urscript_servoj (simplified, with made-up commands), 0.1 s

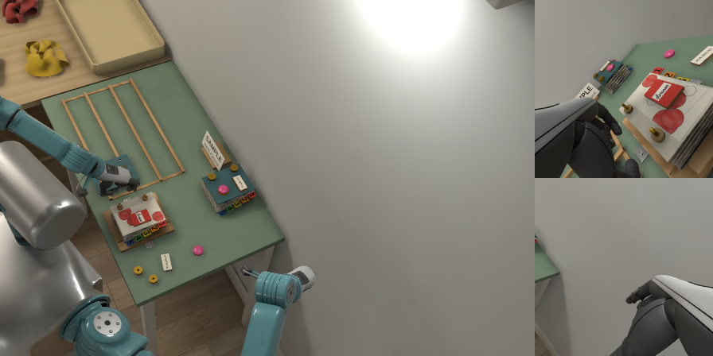R joints 74 83 -51 115 -107 77 -144, 467 -413 334, 0 0 -100, 100 -9 0, 72, tips 15 -12 123, 16 106 124, 6 44 74. L joints 77 64 -108 122 28 -41 60, 418 222 70, 0 0 -100, -89 45 0, 25, tips 17 -19 107, 16 -75 108, 6 -43 74. Torso joints 332. Base. Camera -103 -664 1665, 47 33 -82, 70 -70 12
right: servoj([1.2962, 1.4427, -0.8877, 2.0079, -1.8657, 1.3376, -2.5053])
right: rq_move(64)
right: set_thumb([0.015, -0.012, 0.123])
right: set_index([0.016, 0.106, 0.124])
right: set_middle([0.006, 0.044, 0.074])
left: servoj([1.3406, 1.1099, -1.8773, 2.1218, 0.4874, -0.7155, 1.0469])
left: rq_move(189)
left: set_thumb([0.017, -0.019, 0.107])
left: set_index([0.016, -0.075, 0.108])
left: set_middle([0.006, -0.043, 0.074])
set_torso([0.332])
set_base([0.000, 0.000, 0.0000])

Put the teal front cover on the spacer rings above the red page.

right: servoj([1.2959, 1.4425, -0.8878, 2.0070, -1.8657, 1.3374, -2.5060])
right: rq_move(65)
left: servoj([1.3709, 1.1365, -1.8773, 1.9810, 0.5988, -0.6213, 0.9693])
left: rq_move(188)
left: set_thumb([0.016, -0.019, 0.107])
left: set_middle([0.007, -0.043, 0.074])
